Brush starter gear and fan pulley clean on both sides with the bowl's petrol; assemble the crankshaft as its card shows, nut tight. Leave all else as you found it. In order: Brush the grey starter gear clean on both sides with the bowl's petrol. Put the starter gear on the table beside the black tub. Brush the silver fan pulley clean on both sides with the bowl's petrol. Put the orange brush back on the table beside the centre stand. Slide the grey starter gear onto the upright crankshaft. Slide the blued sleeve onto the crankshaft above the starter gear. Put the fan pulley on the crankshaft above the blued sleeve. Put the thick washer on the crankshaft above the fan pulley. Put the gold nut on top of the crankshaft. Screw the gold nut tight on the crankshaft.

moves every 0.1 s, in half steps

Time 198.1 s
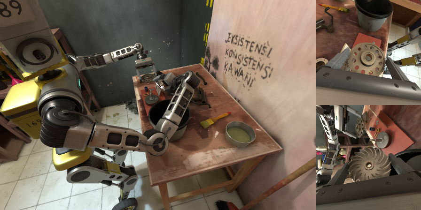C543 R495615408441555559561578489106e488613322 L472632458526566429406500466101e388604479

L478524501
L487512500
hold
hold
hold
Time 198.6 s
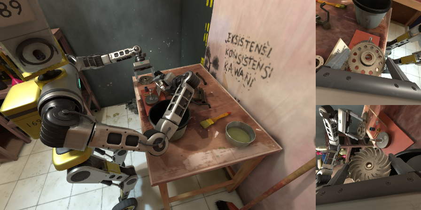C543 R495615408441555559561578489106e488613322 L469635458526566429406500466101e385605479

L504498491
L508498477
L513500458
L516500446498500499500
L519498440
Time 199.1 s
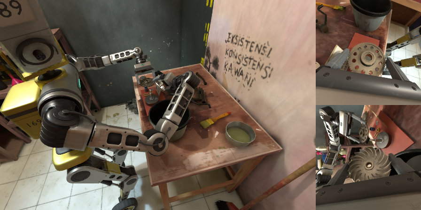C543 R495615408441555559561578489106e488613322 L472635450525565429406500466101e387607478

L521498441
L518500447
L515500458
L508506477
L502514490
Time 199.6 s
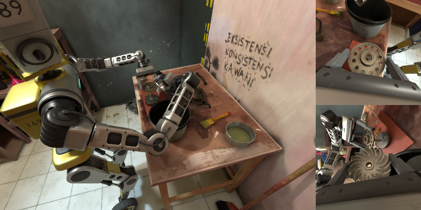C543 R495615408441555559561578489106e488613322 L476636438526565429406500466101e390609476

L499526497
L500530500
L500526500
L500516500
L499506502
